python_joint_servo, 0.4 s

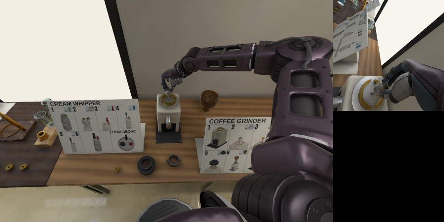R joints 105 55 -121 96 90 -34 11, 559 -214 297, 1 0 -100, 86 51 1, 12, tips 12 23 104, 20 47 105, 5 49 105, -9 36 47, -18 35 42. Torso joints 749. Base. Head -22 51. Camera 122 -31 724, 58 -23 -78, -37 -93 0
arm.servo_j([1.836, 0.954, -2.115, 1.669, 1.569, -0.589, 0.195])
arm.gripper.move(0.012)
arm.move_thumb(0.012, 0.023, 0.104)
arm.move_index(0.020, 0.047, 0.105)
arm.move_middle(0.005, 0.049, 0.105)
arm.move_ring(-0.009, 0.036, 0.047)
arm.move_little(-0.018, 0.035, 0.042)
torso.move(0.749)
base.move(0.000, 0.000, 0.000)
head.move(-0.381, 0.894)

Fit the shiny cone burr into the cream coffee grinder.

arm.servo_j([1.824, 0.953, -2.116, 1.663, 1.564, -0.579, 0.194])
arm.gripper.move(0.000)
arm.move_thumb(0.015, 0.038, 0.100)
arm.move_index(0.018, 0.036, 0.101)
arm.move_middle(0.005, 0.045, 0.103)
arm.move_ring(-0.009, 0.037, 0.047)
arm.move_little(-0.018, 0.035, 0.043)
